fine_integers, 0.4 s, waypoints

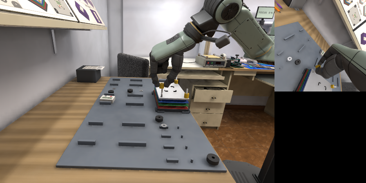R 562 205 124, 4 -29 -96, 100 9 1, 1, tips 20 43 149, 21 72 151, 8 53 80, -13 50 71. Base. Camera 569 716 281, 14 -92 -36, -99 -16 3
56203,20457,12424,19569,21368,-2803,72,2006,4257,14856,2127,7191,15076,826,5287,7982,-1330,5044,7053,0,0,0

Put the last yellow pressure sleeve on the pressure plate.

55942,18539,12235,19453,21330,-2666,27,2006,4857,14756,2220,6573,14878,826,5346,8001,-1329,5043,7084,-1,0,0
